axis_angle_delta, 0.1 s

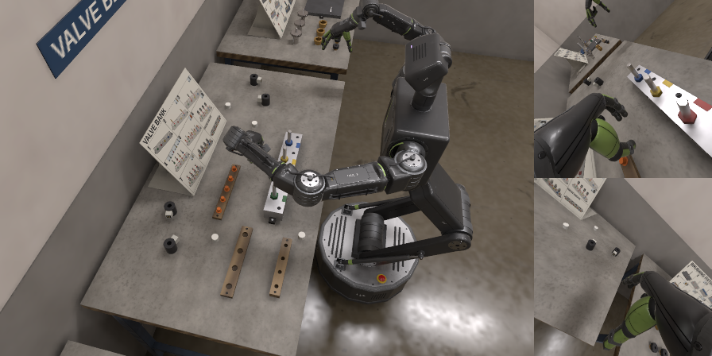R 335 -472 218, -1 0 -100, 100 0 -1, 96, tips 15 -12 123, 23 106 124, 6 106 125, -10 40 66, -21 39 60. L 556 125 116, 0 -3 -100, 16 99 -3, 45, tips 15 -17 124, 24 -76 125, 6 -76 125, -10 -40 66, -22 -40 59. Base. Camera 281 1034 1212, 15 -59 -80, -97 -24 -1

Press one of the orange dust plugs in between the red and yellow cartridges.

right position: 0.0 0.0 0.0; rotation: -0.93 -0.35 -0.11 0.1; thumb: 0.0 0.0 0.0; index: -0.1 0.0 0.0; middle: -0.1 0.0 0.0; ring: 0.0 0.0 0.0; little: 0.0 0.0 0.0
left position: 1.9 2.6 -1.0; rotation: -0.03 0.00 1.00 16.0; gripper: 4.5; thumb: 0.0 0.0 0.0; index: 0.0 0.0 0.0; middle: 0.0 0.0 0.0; ring: 0.0 0.0 0.0; little: 0.0 0.0 -0.1
base: 0.0 0.0 0.0
